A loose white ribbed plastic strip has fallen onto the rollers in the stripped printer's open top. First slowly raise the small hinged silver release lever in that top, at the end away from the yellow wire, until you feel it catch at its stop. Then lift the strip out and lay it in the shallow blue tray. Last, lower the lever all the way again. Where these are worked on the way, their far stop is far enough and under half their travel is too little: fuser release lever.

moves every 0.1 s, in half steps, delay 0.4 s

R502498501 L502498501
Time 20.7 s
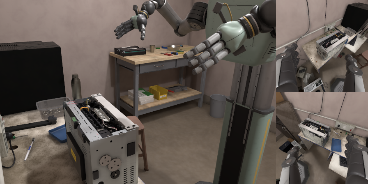C521 R488532546458556428412493546126t500425645i523574647m500574647r477574647e571532633 L537532407417554511516504599126t500576645i523426647m500426647r477426647e652527366

hold
R500496500502500501500
R493494501503500504500
R486492502505502504500
R481490502506502505500
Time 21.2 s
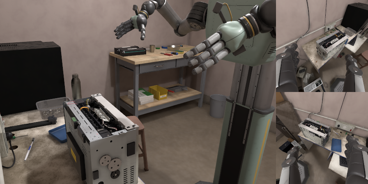C521 R488532546458556428412493546126t500425645i523574647m500574647r477574647e571531633 L537532407417554511516504599126t500576645i523426647m500426647r477426647e652527366

R473484500508500506500
R467482499512500508500e465464503
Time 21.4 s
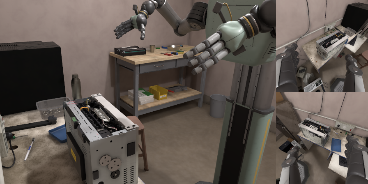C521 R488532546458556429412492546126t500425645i523574647m500574647r477574647e570531633 L536532407417554511516504599126t500576645i523426647m500426647r477426647e652527366

R462480497513502511500e460458500
R457474492512502512500e453458497 L504500500
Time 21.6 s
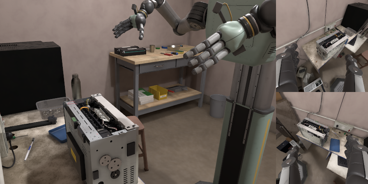C521 R486531546456557430412489547126t500425645i523574647m500574647r477574647e569530633 L536532407417554511516504599126t500576645i523426647m500426647r477426647e652527366

R452470488512500512500e444456492
R447470481514500513500e437456487
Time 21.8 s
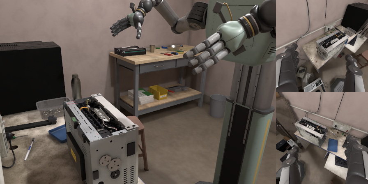C521 R482530546455558432412486546126t500425645i523574647m500574647r477574647e566528633 L536532407417554511516504599126t500576645i523426647m500426647r477426647e652527366

R444468473514500516500e433454483
R442466463514498516500e429454476
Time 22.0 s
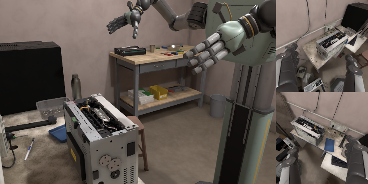C521 R477528546452559435413480546126t500425645i523574647m500574647r477574647e562523633 L536532407417554511516504599126t500576645i523426647m500426647r477426647e652527366

R442468454513498515500
R441466442512498517500
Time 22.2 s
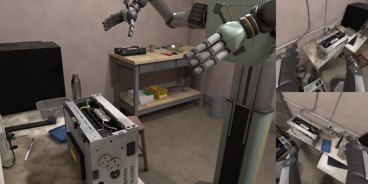C521 R471524544450560438414474545126t500425645i523574647m500574647r477574647e556519633 L537532407417554511516504599126t500576645i523426647m500426647r477426647e652527366

R442470432512496517500
R445472422510494516500
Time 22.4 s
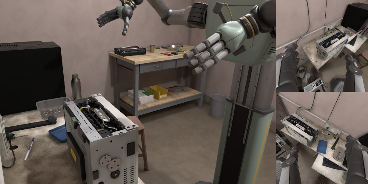C521 R466522542447561441415469543126t500425645i523574647m500574647r477574647e549514631 L537532407417554511516504599126t500576645i523426647m500426647r477426647e652527366

R450478415506494514500 L503498499
R453482406505494513500e419486429
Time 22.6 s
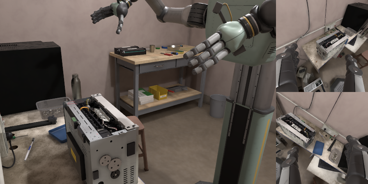C521 R458518536444561444417461540126t500425645i523574647m500574647r477574647e541509628 L537532407417554511516504599126t500576645i523426647m500426647r477426647e652527366

R460490400505496512500e420498423
R464498391504496511500e422504413
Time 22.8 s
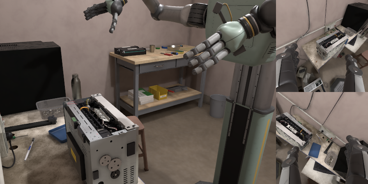C521 R453515530442560445418456537126t500425645i523574647m500574647r477574647e531506623 L537532407417554511516504599126t500576645i523426647m500426647r477426647e652527366

R470504388501496507500e430516410
R476512390499496506500e437524407
